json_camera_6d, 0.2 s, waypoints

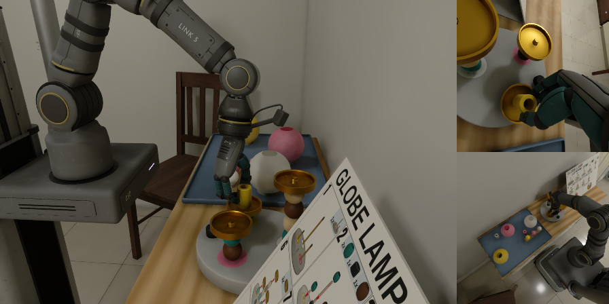R 25 77 651, 33 72 61, -64 65 -41, 20, tips 10 22 104, 16 59 105, 3 50 103. Base. Camera 410, -3 -93 -38
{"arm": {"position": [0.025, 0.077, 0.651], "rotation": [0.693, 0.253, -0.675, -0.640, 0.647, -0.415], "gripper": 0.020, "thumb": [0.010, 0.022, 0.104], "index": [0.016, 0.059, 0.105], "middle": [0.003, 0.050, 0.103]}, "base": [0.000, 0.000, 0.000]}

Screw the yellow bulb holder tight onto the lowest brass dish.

{"arm": {"position": [0.027, 0.078, 0.648], "rotation": [0.693, 0.255, -0.675, -0.637, 0.655, -0.406], "gripper": 0.023, "thumb": [0.010, 0.020, 0.104], "index": [0.014, 0.059, 0.105], "middle": [0.003, 0.055, 0.104]}, "base": [0.000, 0.000, 0.000]}
